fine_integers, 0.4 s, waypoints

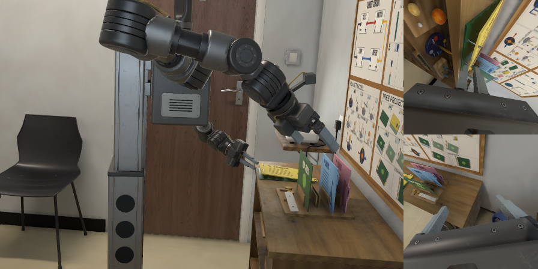R 343 -524 315, 71 25 -66, 38 -92 6, 110. L 382 255 38, 65 -70 -31, 36 -7 93, 13. Base. Camera -36 -1546 544, 11 97 -21, 99 -10 5
34257,-52407,31546,-27150,-5826,-12369,11000,38241,25525,3763,16809,8844,3627,1347,0,0,0

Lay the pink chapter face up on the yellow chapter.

34269,-52408,31541,-27152,-5826,-12368,11000,38378,25452,4527,15558,7057,5367,1347,2,2,3
